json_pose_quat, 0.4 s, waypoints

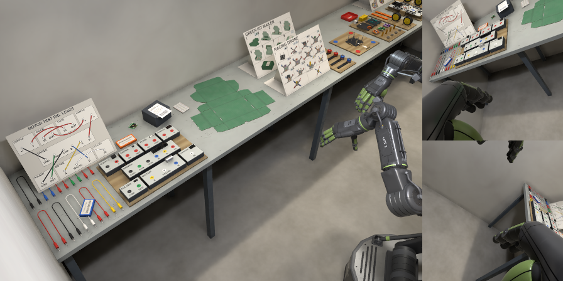R 401 -181 1175, 5 9 -100, 57 82 10, 96, tips 15 -12 123, 21 106 124, 4 106 125, -13 107 122, -28 104 102. L 499 143 1213, 0 0 -100, -100 0 0, 96, tips 15 12 123, 21 -106 124, 4 -106 125, -13 -107 122, -28 -104 102. Base. Camera 546 1240 2212, 29 -66 -69, -93 -37 -3
{"right": {"position": [0.401, -0.181, 1.175], "rotation": [0.011, 0.299, 0.953, 0.049], "gripper": 0.096, "thumb": [0.015, -0.012, 0.123], "index": [0.021, 0.106, 0.124], "middle": [0.004, 0.106, 0.125], "ring": [-0.013, 0.107, 0.122], "little": [-0.028, 0.104, 0.102]}, "left": {"position": [0.499, 0.143, 1.213], "rotation": [0.001, 0.708, -0.707, -0.001], "gripper": 0.096, "thumb": [0.015, 0.012, 0.123], "index": [0.021, -0.106, 0.124], "middle": [0.004, -0.106, 0.125], "ring": [-0.013, -0.107, 0.122], "little": [-0.028, -0.104, 0.102]}, "base": [0.000, 0.000, 0.000]}

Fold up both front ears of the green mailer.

{"right": {"position": [0.400, -0.181, 1.175]}, "left": {"position": [0.498, 0.143, 1.214], "rotation": [0.001, 0.707, -0.707, 0.000]}, "base": [0.067, 0.037, -0.076]}
